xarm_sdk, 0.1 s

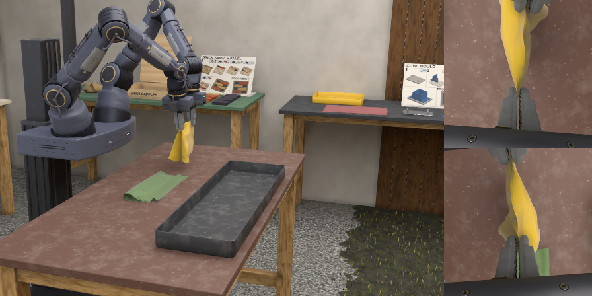R 417 28 172, 1 16 -99, 100 -7 0, 3. L 424 133 171, 0 0 -100, -100 6 0, 3. Base. Camera 1182 -1862 618, -29 92 -25, 95 30 1
right.set_servo_cartesian([416.9, 27.7, 172.0, -179.9, -9.2, 86.2])
right.set_gripper_position(24)
left.set_servo_cartesian([424.3, 132.6, 171.3, -180.0, -0.1, -93.7])
left.set_gripper_position(21)
base.move(0.0, 0.0, 0.0)

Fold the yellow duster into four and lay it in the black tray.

right.set_servo_cartesian([416.9, 27.7, 172.1, -179.8, -9.3, 86.2])
right.set_gripper_position(39)
left.set_servo_cartesian([424.4, 132.7, 171.4, -179.9, 0.0, -93.7])
left.set_gripper_position(0)
base.move(31.1, -40.7, -0.1)
